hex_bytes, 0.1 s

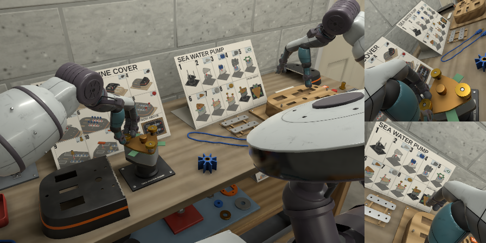R 395 400 985, 0 100 0, -39 0 92, 119, tips 21 -14 152, 30 130 154, 6 130 155. L -178 482 731, 2 100 3, -33 4 -94, 20, tips 22 -40 152, 34 -80 154, 9 -81 154. Camera 632, -1 51 86, 100 2 0

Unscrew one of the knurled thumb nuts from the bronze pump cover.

8028018008008007FF0008008008008008008008008008007FA8088007FD7EC637F628007EE7FA8008008007FD80C801
